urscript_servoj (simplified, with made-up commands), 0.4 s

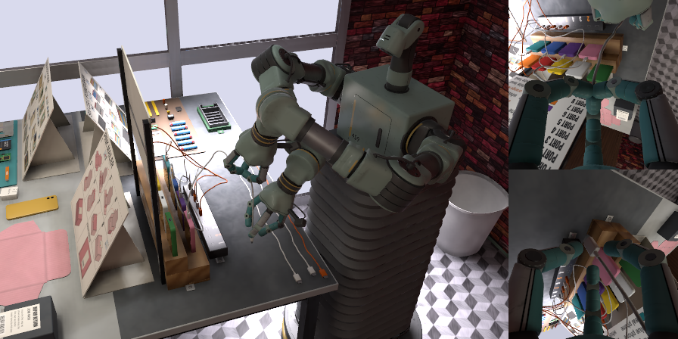R joints 120 -11 -120 93 115 -81 143, 517 80 193, 47 -16 -86, 82 -28 50, 30, tips 0 -23 147, 20 11 147, -20 11 147. L joints 108 28 -77 78 -103 109 127, 558 79 389, 10 -43 -90, -25 86 -44, 0, tips 0 7 134, 7 -4 134, -6 -3 134. Torso joints 371. Base. Camera 1034 944 1116, -41 -70 -59, -87 49 3
right: servoj([2.0875, -0.1890, -2.0989, 1.6197, 2.0020, -1.4210, 2.4894])
right: rq_move(202)
right: set_thumb([0.000, -0.023, 0.147])
right: set_index([0.020, 0.011, 0.147])
right: set_middle([-0.020, 0.011, 0.147])
left: servoj([1.8868, 0.4954, -1.3453, 1.3597, -1.7972, 1.9023, 2.2138])
left: rq_move(255)
left: set_thumb([0.000, 0.007, 0.134])
left: set_index([0.007, -0.004, 0.134])
left: set_middle([-0.006, -0.003, 0.134])
set_torso([0.371])
set_base([0.000, 0.000, 0.0000])

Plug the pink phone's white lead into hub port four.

right: servoj([2.0821, -0.1809, -2.1016, 1.6144, 1.9963, -1.4196, 2.4786])
right: rq_move(201)
right: set_index([0.019, 0.011, 0.147])
left: set_thumb([0.000, 0.001, 0.129])
left: set_index([-0.001, 0.001, 0.128])
left: set_middle([0.002, 0.002, 0.128])
set_base([0.000, 0.000, 0.0003])
